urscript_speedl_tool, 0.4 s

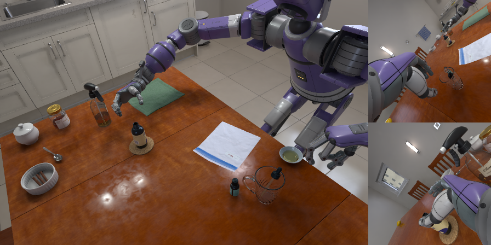R -264 577 756, 34 5 -94, -94 2 -34, 72, tips 15 3 124, 21 90 125, 4 90 125, -13 91 122. L 292 517 395, -35 93 -11, 92 32 -22, 36, tips 15 -21 125, 24 -72 125, 6 -72 125, -10 -41 66. Camera 1487, -6 67 74, 100 9 0

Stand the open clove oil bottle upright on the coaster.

halt
